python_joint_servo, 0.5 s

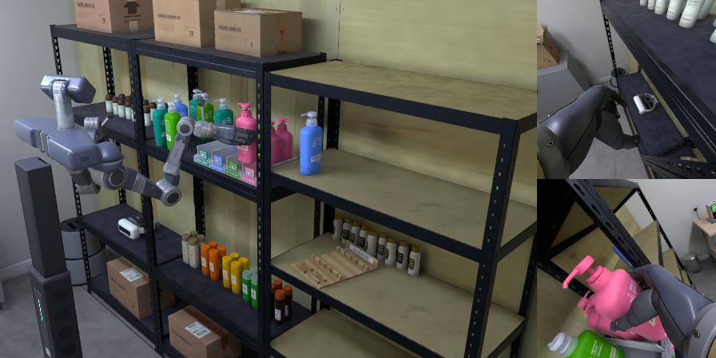R joints -5 63 16 103 -42 -78 81, 595 -387 530, 97 -9 -22, -8 -100 2, 83, tips 14 -4 125, 20 94 125, 4 95 125, -13 94 122, -28 92 108. L joints 39 41 7 99 -8 -98 52, 462 551 249, 51 -10 -85, -2 -99 11, 42, tips 15 -7 125, 15 -86 125, 6 -43 74, -10 -40 66, -21 -40 60. Torso joints 831. Base. Camera -730 -1967 1139, 63 69 -37, 74 -67 0
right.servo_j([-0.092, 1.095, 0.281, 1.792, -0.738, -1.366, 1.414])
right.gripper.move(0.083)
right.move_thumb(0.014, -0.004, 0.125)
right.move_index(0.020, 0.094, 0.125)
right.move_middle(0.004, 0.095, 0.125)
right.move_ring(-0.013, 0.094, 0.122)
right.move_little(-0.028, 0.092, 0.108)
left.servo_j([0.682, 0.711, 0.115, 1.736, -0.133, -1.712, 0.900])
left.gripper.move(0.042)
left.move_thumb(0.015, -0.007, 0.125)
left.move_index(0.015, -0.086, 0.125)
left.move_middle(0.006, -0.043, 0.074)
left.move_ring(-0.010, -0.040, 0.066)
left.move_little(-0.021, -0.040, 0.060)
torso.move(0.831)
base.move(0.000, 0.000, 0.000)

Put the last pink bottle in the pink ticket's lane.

right.servo_j([-0.078, 1.093, 0.281, 1.655, -0.798, -1.268, 1.527])
right.gripper.move(0.068)
right.move_thumb(0.018, 0.038, 0.124)
right.move_index(0.020, 0.067, 0.124)
right.move_middle(0.004, 0.083, 0.124)
right.move_ring(-0.012, 0.086, 0.122)
left.servo_j([0.684, 0.710, 0.116, 1.738, -0.132, -1.712, 0.899])
left.gripper.move(0.043)
left.move_index(0.015, -0.085, 0.125)
left.move_ring(-0.010, -0.041, 0.066)
